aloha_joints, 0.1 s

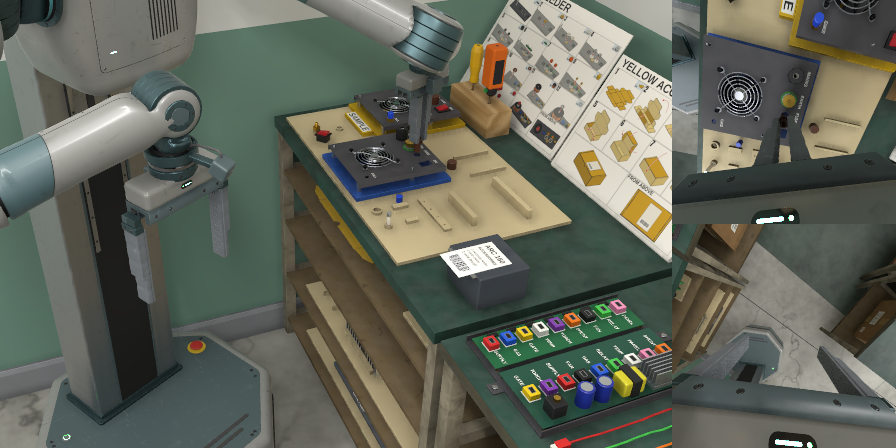R joints 66 49 -69 129 -100 102 -104, 467 -231 300, 0 0 -100, 0 -100 0, 128. L joints 73 12 118 110 -65 -74 -136, 285 619 101, 0 -1 -100, 11 99 -1, 15. Torso joints 841. Base. Camera 1230 -819 1027, -52 63 -57, 77 64 1
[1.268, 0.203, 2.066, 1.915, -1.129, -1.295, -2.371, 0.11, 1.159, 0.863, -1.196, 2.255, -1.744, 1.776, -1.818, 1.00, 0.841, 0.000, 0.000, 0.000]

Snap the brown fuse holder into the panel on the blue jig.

[1.256, 0.208, 2.072, 1.900, -1.117, -1.288, -2.366, 0.00, 1.159, 0.862, -1.196, 2.254, -1.745, 1.776, -1.818, 1.00, 0.841, 0.000, 0.000, 0.000]
